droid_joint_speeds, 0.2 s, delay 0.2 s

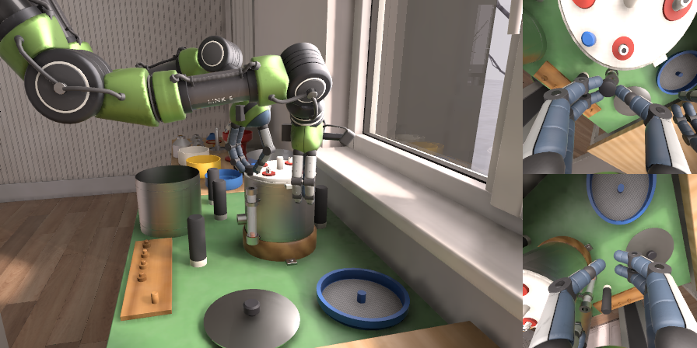R joints 3 28 70 37 -83 111, 664 -189 200, -1 0 -100, -41 -91 0, 12, tips 0 -15 145, 12 14 146, -12 14 146. L joints -28 21 86 10 -68 165, 579 -69 227, -1 0 -100, 73 -68 0, 15, tips 0 15 145, 12 -18 146, -12 -15 146. Torso joints 706. Base. Camera 450 -850 452, 18 94 -29, 98 -19 -1

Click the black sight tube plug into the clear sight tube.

[0.00, 0.00, 0.00, 0.00, 0.00, 0.00, 0.90, 0.000, 0.000, 0.000, 0.000, 0.000, 0.000, 0.000, 0.000, 0.000, 0.00, 0.00, 0.00, 0.00, 0.00, 0.00, 1.00, 0.000, 0.000, 0.000, 0.000, 0.000, 0.000, 0.000, 0.000, 0.000, 0.000, 0.000, 0.000, 0.00]
